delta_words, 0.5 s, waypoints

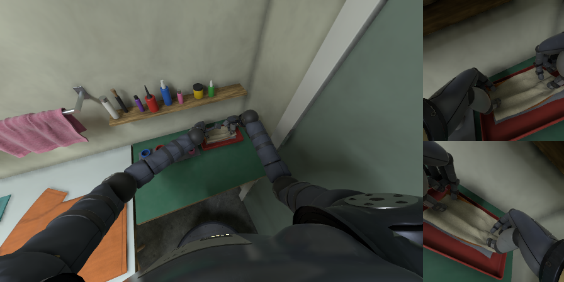R 108 628 534, -7 100 -2, -29 0 96, 5, tips 15 33 124, 16 62 125, 6 44 74, -10 40 66, -21 39 60. L -25 621 509, 30 93 23, 29 14 -95, 10, tips 15 -29 124, 15 -65 126, 7 -44 74, -10 -40 66, -22 -39 60. Base. Camera 652, 0 81 59, 100 0 0

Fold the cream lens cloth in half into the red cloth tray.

R right 2 up 10 near 4 tipaway 2 tipleft 1 open 2t501502499i501502499m500500500r500500499l500500499 L right 0 close 1t500500500i501500499m500500500r500500500l501501499 B500500499
